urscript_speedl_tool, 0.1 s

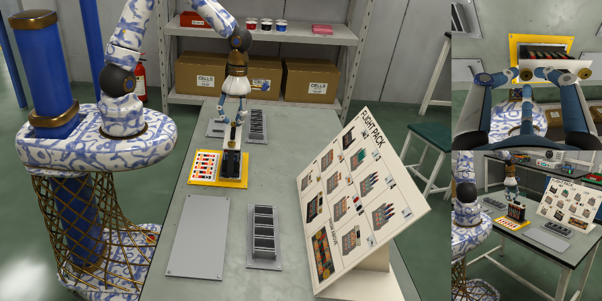R 49 510 1011, -1 99 -10, -52 -10 -85, 31, tips 0 -24 147, 20 11 147, -20 12 147. Base. Camera 658, 2 53 85, 100 -4 0

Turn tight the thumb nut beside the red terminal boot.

speedl(in_tool([0.000, 0.000, 0.000, 0.02, 0.00, -2.10]), a=5)
rq_move(200)
set_thumb([0.000, 0.000, 0.000])
set_index([0.000, 0.000, 0.000])
set_middle([0.000, 0.000, 0.000])
set_base([0.000, 0.000, 0.00])
